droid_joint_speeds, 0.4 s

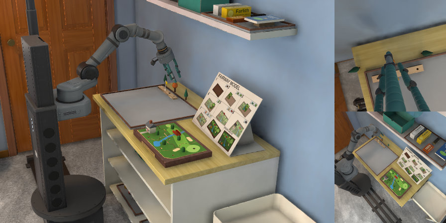R joints -32 33 39 72 -15 53 -41, 750 68 95, 40 -2 -91, 40 -89 20, 48. Torso joints 573. Base. Camera -504 -2200 975, 43 81 -39, 88 -47 0

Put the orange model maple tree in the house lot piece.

[-0.05, 0.07, 0.02, 0.12, 0.05, -0.16, 0.04, 0.62, 0.000, 0.000, 0.000, 0.000]
